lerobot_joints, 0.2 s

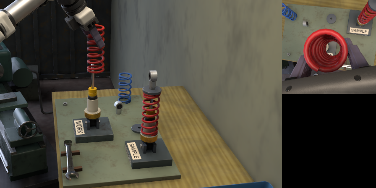R joints 75 106 -56 114 -70 84 21, 687 -39 380, 45 24 -86, 47 -88 0, 55. Torso joints 671. Base. Camera 709 -1298 798, 9 90 -43, 100 -8 5
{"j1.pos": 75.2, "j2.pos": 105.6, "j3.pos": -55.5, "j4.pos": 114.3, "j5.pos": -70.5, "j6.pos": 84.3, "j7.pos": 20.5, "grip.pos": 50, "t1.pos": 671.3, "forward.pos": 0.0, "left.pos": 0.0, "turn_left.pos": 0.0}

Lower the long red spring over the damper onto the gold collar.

{"j1.pos": 71.2, "j2.pos": 108.1, "j3.pos": -52.9, "j4.pos": 112.6, "j5.pos": -67.3, "j6.pos": 85.0, "j7.pos": 19.9, "grip.pos": 42, "t1.pos": 671.3, "forward.pos": 0.0, "left.pos": 0.1, "turn_left.pos": 0.0}
